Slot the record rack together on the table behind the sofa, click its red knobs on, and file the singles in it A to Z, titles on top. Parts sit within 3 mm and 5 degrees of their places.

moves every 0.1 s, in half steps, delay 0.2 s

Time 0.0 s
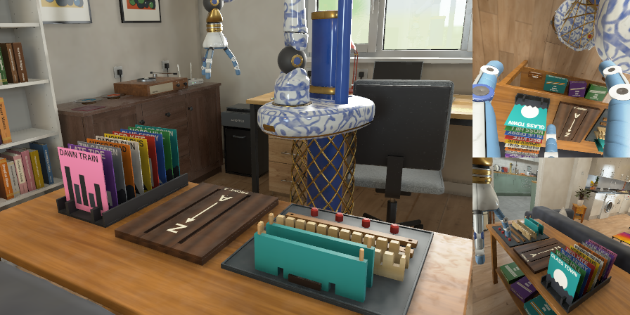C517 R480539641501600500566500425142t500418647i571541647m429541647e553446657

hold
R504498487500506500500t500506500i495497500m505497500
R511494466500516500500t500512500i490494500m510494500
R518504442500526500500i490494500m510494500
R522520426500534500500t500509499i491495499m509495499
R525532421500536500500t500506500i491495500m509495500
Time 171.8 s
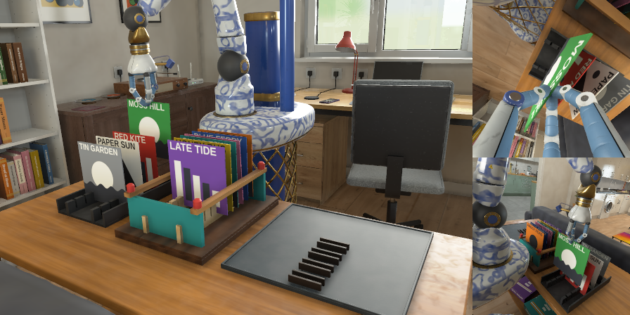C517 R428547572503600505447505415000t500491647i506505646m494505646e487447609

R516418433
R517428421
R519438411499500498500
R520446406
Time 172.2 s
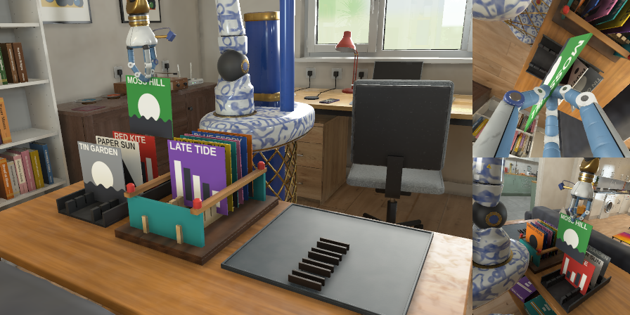C517 R432529559503600505447506415000t500491647i506505646m494505646e488447609

R526458403
R529468401
R534480398
R537490399
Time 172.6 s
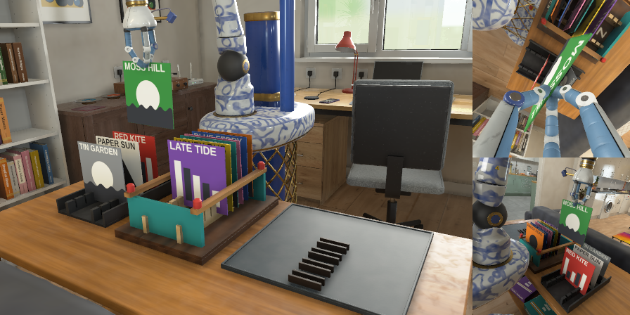C517 R436520540503600505447506415000t500491647i506505646m494505646e486448602

R543502401
R549514404
R555528415
R559542424
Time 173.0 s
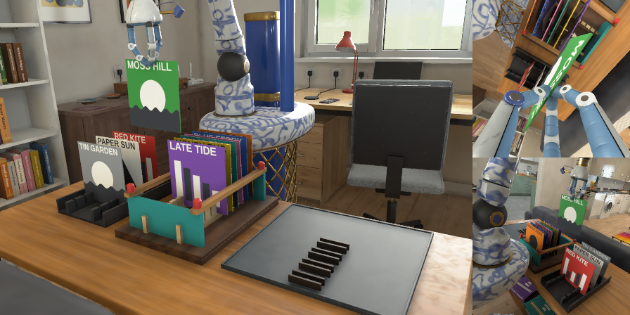C517 R445518519503600505447506415000t500491647i506505646m494505646e482452589

R563558440e515516460
R563570453e519514467
R557578466
R543580475
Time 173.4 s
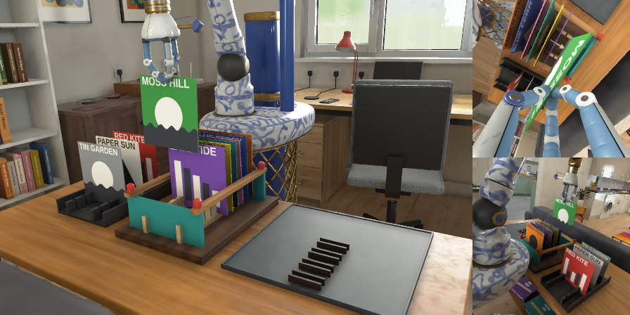C517 R460531502503600505447506415000t500491647i506505646m494505646e484457575

R529568482
R517548489
R507526496
hold
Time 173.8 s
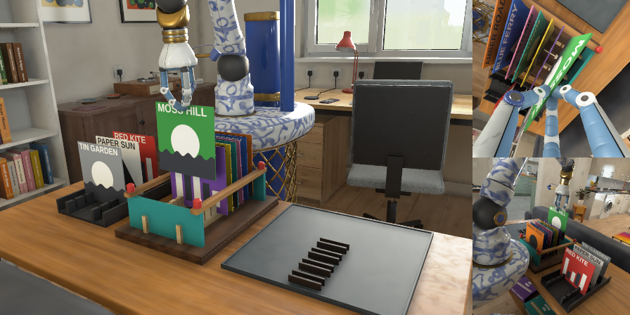C517 R467546498503600505447506415000t500491647i506505646m494505646e485460570

hold
hold
R501504502498498496500
R501510502
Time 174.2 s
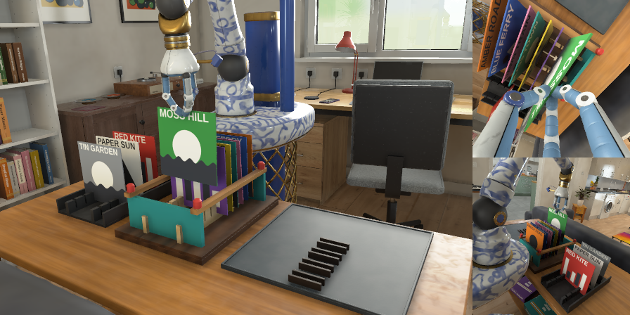C517 R468547498503600505447506415000t500491647i506505646m494505646e485460570

R499510503
R500512500501500497500
R500536500
R498562501
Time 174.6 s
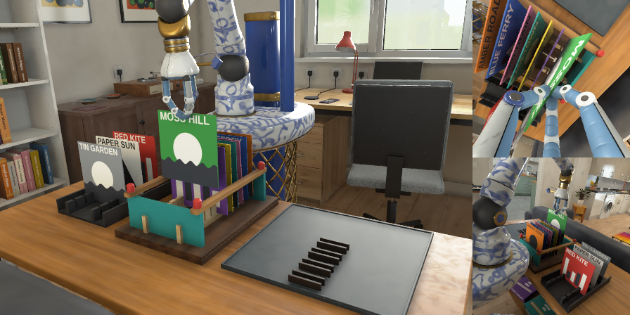C517 R468550498505600504448506415000t500491647i506505646m494505646e485461570

R500560500
R500544500
R501532502
R500524500
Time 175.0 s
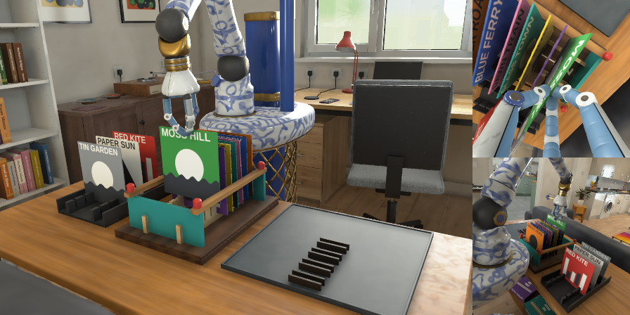C517 R468561498506600505448507415000t500491647i506505646m494505646e484463566

R500514500
hold
hold
hold
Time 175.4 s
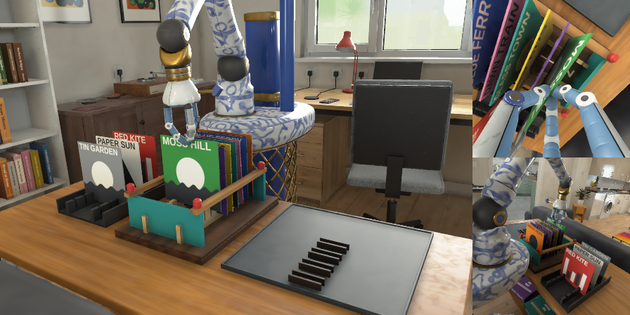C517 R468565498506600505448507415000t500491647i506505646m494505646e483464565

R499516498498494501500
R499532498500490500500m512492492
R499528498t500508495i492494494m508494494
R502514499t500501498i500498498m500499498
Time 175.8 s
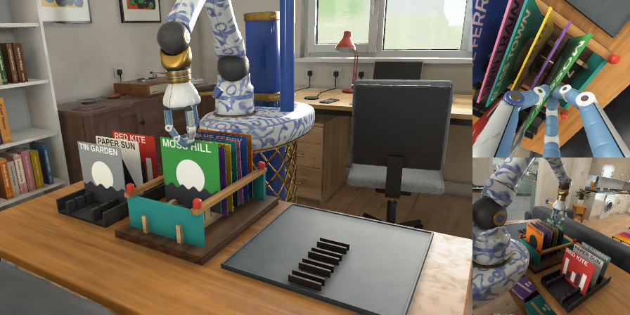C517 R468569498505600505452507413000t500491647i506505646m494505646e483466563

Rt500496499i506502500m495502500
R500502500t500495500i507502501m494502501
Ri507502501
hold
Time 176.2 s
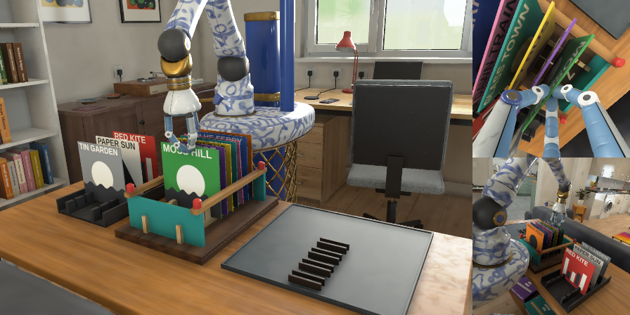C517 R468571498506600505452507412007t500487646i509506646m491506646e482466562

Ri501500500
R500498500t500498500i501501500m498501500
R500496500i501501500
R500494500m498501500
R500490500
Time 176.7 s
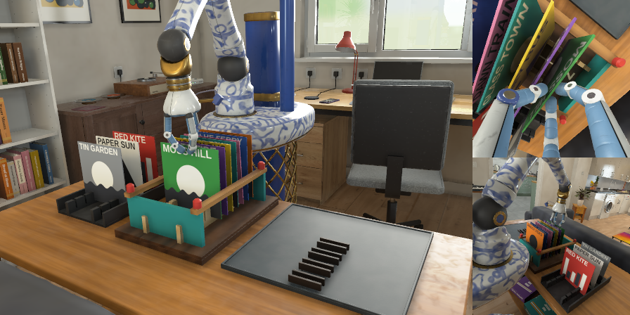C517 R468571498506600505452507412013t500485646i513507646m488507647e482466562

R500484500
R500468500
R497454504
R481458512
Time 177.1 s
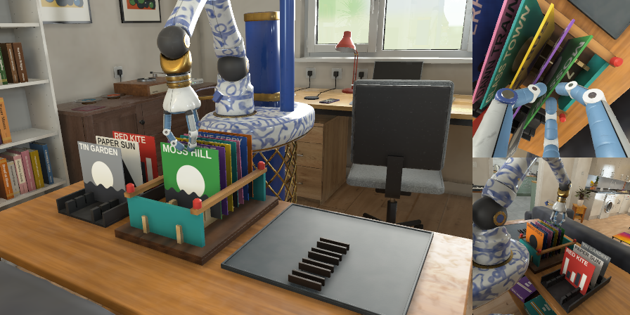C517 R468568498505600505452507412017t500484646i514508646m486508647e483465564

R463474524
R442486535
R426494548i499500500m501500500
R420504558t500504499i495497498m505497498
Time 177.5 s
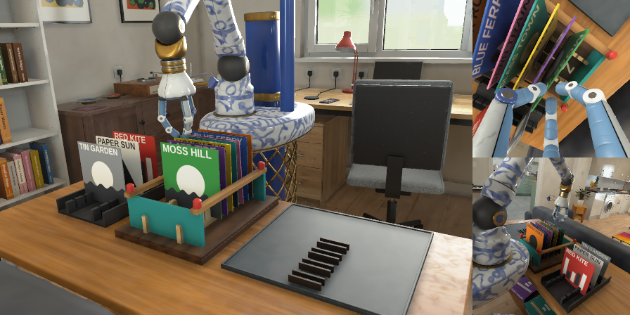C517 R464560500505600504452506412017t500484646i514508646m486508647e482462568

R419514565501502502500t500501500i500499500m501500500
R420518567
R421518569501502502500i502501501
R419518570
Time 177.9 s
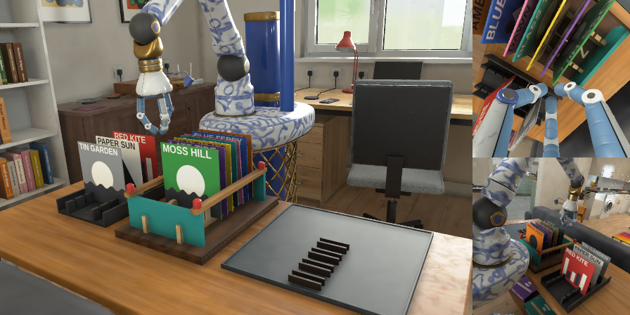C517 R447561512505600504452506413011t500486646i512507646m488507646e476460573

R419518570501502502500
R421518569501504502500
R420518567
R424518565502502504500
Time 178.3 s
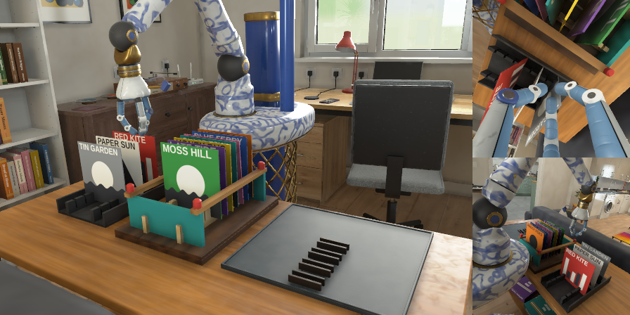C517 R427566529505600504450506414014t500485646i513507646m487508646e468460579

R428516561502502504500
R443512550501502502500
R460508535
R480502517
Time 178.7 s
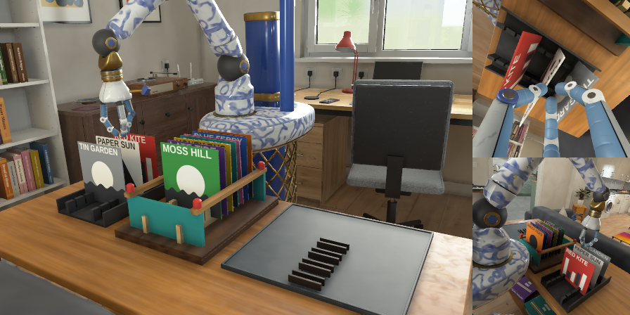C517 R411570543504600505448506415014t500485646i513507646m487508646e461462581

R494500506
hold
hold
R502516499501502502500
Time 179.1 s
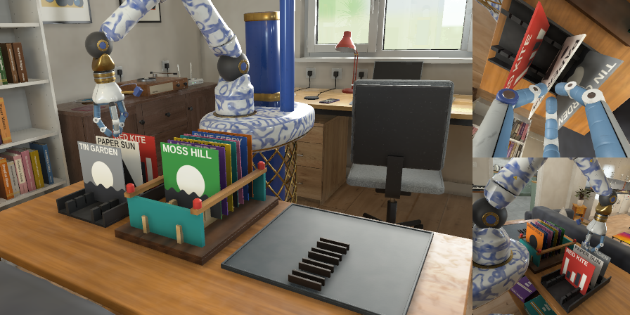C517 R407570546504600505448506415014t500485646i513507646m487508646e460462582

R501530497t500502500i498499500m502499500
R501528497t500505500i496498500m504497500
R500518500
R501508502t500505500i496498500m504497500
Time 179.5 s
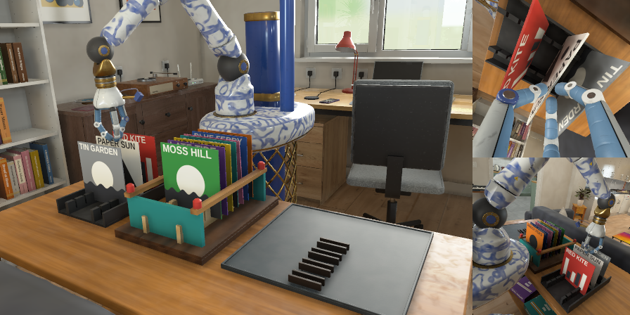C517 R407575546503600505447506415013t500485646i513507647m488507647e459463580

Rt500499500i496498500m504497500
Rt500499500i500499500m505497500
R500502500m505497500
Rt500505498i496497497m504498497
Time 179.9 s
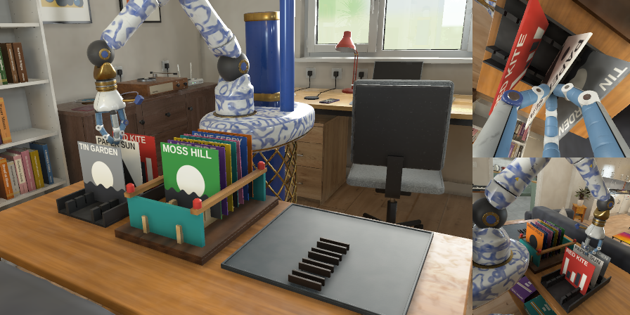C517 R407576546503600505447506415006t500488647i509505647m491505647e458464580

Rt500509496i490495495m508495494
R502494499t500513494i486492491m512492490
R502472499
R502444499
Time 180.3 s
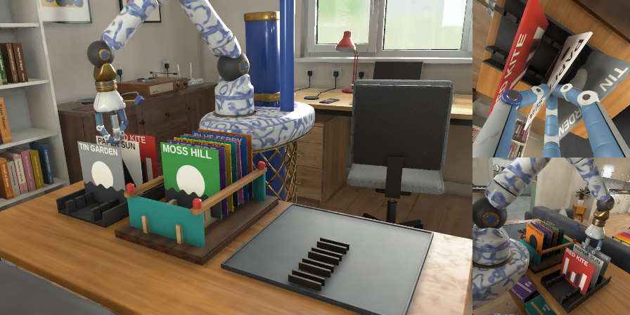C517 R407576546503600505447506415002t500489646i507504646m494504646e458464580

R505418497
R510404493
R510400485
R512400476
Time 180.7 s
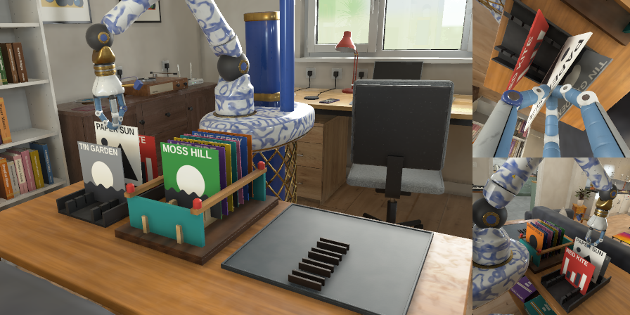C517 R408560545503600505447506415000t500490646i507504645m495504646e464459585

R514406463
R518414452
R521420441
R529428435499500498500
